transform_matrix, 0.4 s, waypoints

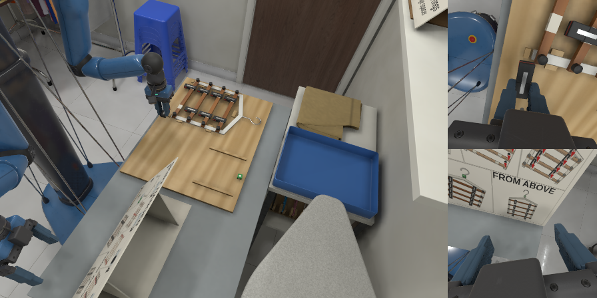R 345 -428 176, 48 4 -88, 38 -91 17, 94. L 325 225 76, 10 -1 -99, 99 9 10, 21. Base. Camera 770 -510 920, -14 60 -78, 94 33 8
right matrix: 0.787 0.385 0.482 0.345 0.421 -0.906 0.036 -0.428 0.451 0.175 -0.875 0.176; gripper: 0.094
left matrix: -0.088 0.991 0.104 0.325 0.996 0.089 -0.006 0.225 -0.015 0.103 -0.995 0.076; gripper: 0.021
base: 0.000 0.000 0.000

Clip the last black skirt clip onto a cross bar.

left matrix: -0.727 0.669 0.152 0.332 0.677 0.736 -0.005 0.274 -0.116 0.099 -0.988 0.076; gripper: 0.000
